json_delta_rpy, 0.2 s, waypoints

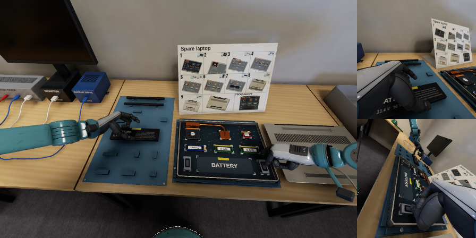R 393 -294 42, 7 12 -99, 50 86 14, 0, tips 21 44 81, 17 47 124, 6 43 75. L 508 193 55, 0 -74 -67, -100 0 0, 46, tips 15 -5 125, 15 -89 125, 6 -43 74. Base. Camera 179 3 529, 63 3 -77, 4 -100 0

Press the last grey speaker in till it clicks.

{"right": {"position": {"x": 0.1, "y": -0.1, "z": 0.0}, "thumb": {"thumb_x": 0.0, "thumb_y": 0.1, "thumb_z": 0.1}, "index": {"index_x": -0.5, "index_y": 1.7, "index_z": 0.7}, "middle": {"middle_x": -0.1, "middle_y": -0.3, "middle_z": 0.0}}, "left": {"position": {"x": 2.5, "y": 11.2, "z": -13.1}, "rotation": {"roll": 0.3, "pitch": 0.1, "yaw": 0.0}, "thumb": {"thumb_x": -0.1, "thumb_y": 0.3, "thumb_z": 0.0}, "index": {"index_x": 0.0, "index_y": -0.2, "index_z": 0.0}, "middle": {"middle_x": 0.0, "middle_y": -0.1, "middle_z": -0.7}}, "base": {"forward": 0.1, "left": 0.0, "turn_left": 0.0}}
